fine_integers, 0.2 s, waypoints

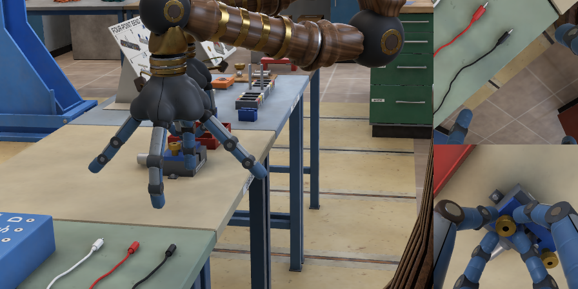R 566 -33 881, 1 -1 -100, 4 100 -1, 34, tips 0 -27 179, 26 0 179, 0 27 178, -27 0 179. L 441 500 949, 0 0 -100, -2 -100 0, 162, tips 0 91 179, 144 0 160, 0 -91 179, -146 0 158. Base. Camera 107 1605 1352, 22 -93 -29, -98 -22 -4
56561,-3335,88083,655,31336,-93,3370,0,-2662,17862,2634,21,17872,40,2668,17848,-2690,-27,17898,44099,49952,94890,31394,-324,-55,16182,0,9086,17905,14367,0,15970,19,-9056,17923,-14602,1,15762,0,0,0

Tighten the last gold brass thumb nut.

56649,-3271,88112,-6160,30819,-61,3387,0,-2621,17840,2643,25,17868,42,2678,17845,-2626,-26,17897,44085,49973,94894,31385,-320,-56,16204,0,9084,17928,14710,0,15635,22,-9048,17930,-14602,2,15779,1,-1,0
